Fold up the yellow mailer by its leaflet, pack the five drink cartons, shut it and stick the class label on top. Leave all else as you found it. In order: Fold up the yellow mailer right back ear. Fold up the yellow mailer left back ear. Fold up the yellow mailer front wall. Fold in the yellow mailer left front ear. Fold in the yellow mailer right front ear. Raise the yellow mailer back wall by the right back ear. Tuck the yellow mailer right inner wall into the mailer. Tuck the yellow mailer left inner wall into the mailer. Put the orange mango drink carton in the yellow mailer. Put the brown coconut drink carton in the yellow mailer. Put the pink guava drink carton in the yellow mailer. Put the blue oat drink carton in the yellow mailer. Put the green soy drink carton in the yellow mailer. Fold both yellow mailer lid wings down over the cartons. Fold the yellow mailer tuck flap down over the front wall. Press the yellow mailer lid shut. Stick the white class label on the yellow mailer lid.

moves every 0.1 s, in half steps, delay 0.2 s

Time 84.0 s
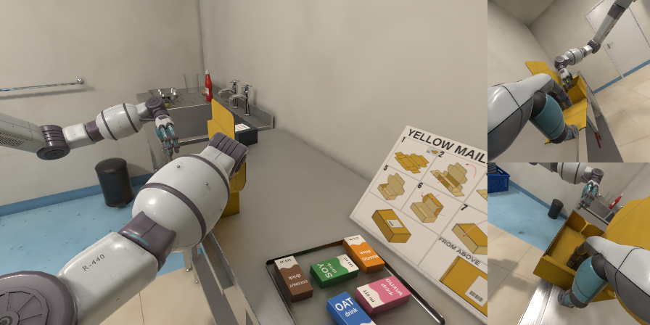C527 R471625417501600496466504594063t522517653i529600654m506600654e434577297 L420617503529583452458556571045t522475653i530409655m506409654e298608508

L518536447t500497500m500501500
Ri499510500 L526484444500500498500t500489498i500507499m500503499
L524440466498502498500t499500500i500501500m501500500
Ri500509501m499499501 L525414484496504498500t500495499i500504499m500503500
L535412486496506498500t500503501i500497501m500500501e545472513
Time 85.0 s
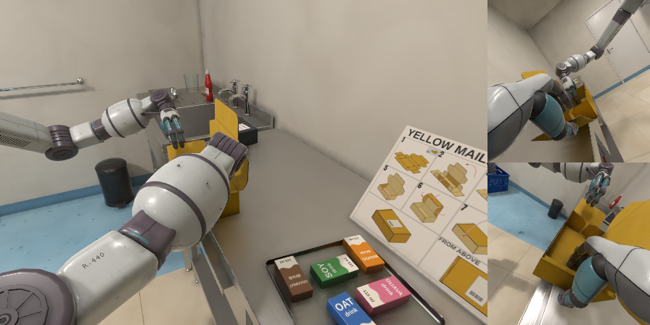C527 R471625417501600496466504594062t522517653i529600655m506599655e434577297 L433599487527580447463559572036t522471654i530415654m506415655e314605505

Ri501508500 L550466434494504498500
L543476433494502496500
L539484431494502496500t499498500
Rm500501500 L528494448494500496500t499498499
L514500477496500498500t500497499
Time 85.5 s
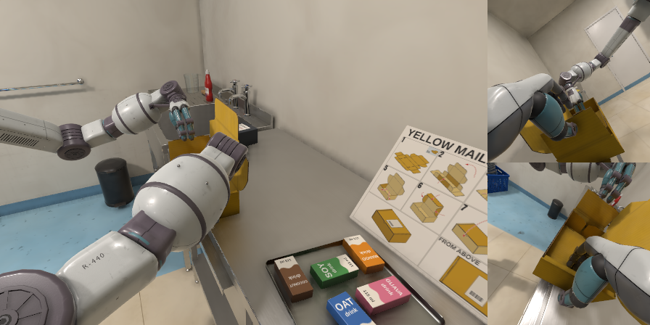C527 R471625417501600496466504594062t522517653i530600655m506599655e434577297 L446587467526577441469564570035t521471654i530415654m506415655e327605499

L497506516
L482510555496500498500
Ri500506500 L473520580
L470530584494500498500e469498520
Rm499500500 L472534582492500499500e471498518
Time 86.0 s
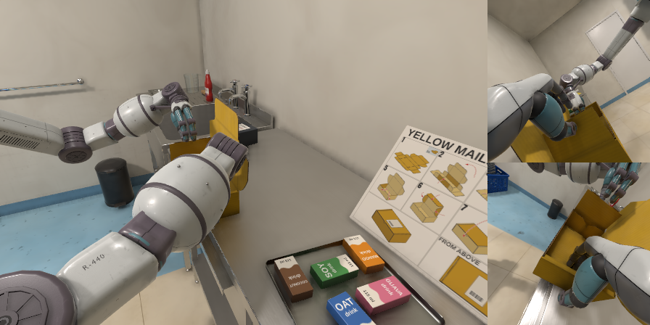C527 R471625417501600497466504594063t522517653i530601655m506600655e434577297 L445588471528574439470567568033t521468653i530415654m506415655e325606499

L472532582492500499500t500500501e477496514
Ri501506501 L472526584492500497500t500501500e483494513
L470524584490500497500t500501500e485492513
L470526584488500497500
L470526584488500495500
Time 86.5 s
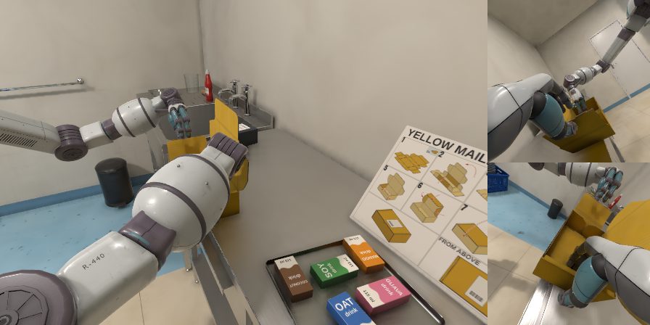C527 R471625417501600496466504594063t522517653i530600654m505599654e434577297 L435595495530568433472574562034t521469653i530415654m506415655e319605503

Ri500505501 L471540576488502495500
Rm500501500 L478554564488502495500
L487570543490500497500
L494586524494500498500
Rm501500500 L499574510496500500500
